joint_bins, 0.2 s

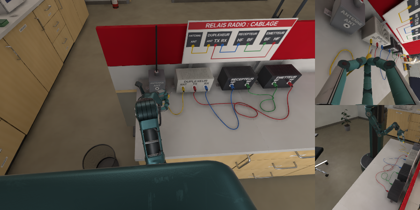R joints -99 22 118 -3 -92 94, 101 522 123, 59 61 -52, 80 -41 43, 4, tips 0 -12 153, 7 4 150, -10 6 153. Torso joints 626. Base. Head 86 52. Camera 35 75 653, 4 61 -79, 100 -7 0

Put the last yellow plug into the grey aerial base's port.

140 124 119 168 138 88 0 128 128 128 128 128 128 128 128 128 128 128 128 128 128 128
